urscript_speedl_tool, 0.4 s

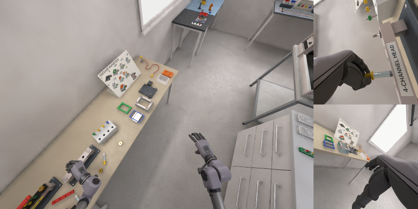R 255 759 100, -9 94 33, -25 -34 91, 96, tips 15 -12 123, 26 105 124, 5 106 125, -16 106 122, -40 102 103. L -590 822 -42, -98 20 -3, 10 35 -93, 8, tips 15 -35 124, 22 -60 125, 5 -56 125, -12 -43 56, -28 -41 51. Base. Head 0 62. Camera 968, 0 88 47, 100 0 0

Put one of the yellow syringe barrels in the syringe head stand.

speedl(in_tool([0.000, 0.000, 0.000, 0.00, 0.00, 0.00]), a=5) # right
rq_move(0) # right
set_thumb([0.000, 0.000, 0.000]) # right
set_index([0.000, 0.000, 0.000]) # right
set_middle([0.000, 0.000, 0.000]) # right
set_ring([0.000, 0.000, 0.000]) # right
set_little([0.000, 0.000, 0.000]) # right
speedl(in_tool([0.080, 0.032, 0.018, 0.00, 0.00, 0.00]), a=5) # left
rq_move(255) # left
set_thumb([0.000, 0.000, 0.000]) # left
set_index([0.000, 0.000, 0.000]) # left
set_middle([0.000, 0.000, 0.000]) # left
set_ring([0.000, 0.000, 0.000]) # left
set_little([0.000, 0.000, 0.000]) # left
set_base([0.000, 0.000, 0.000])
set_head([0.00, 0.00])
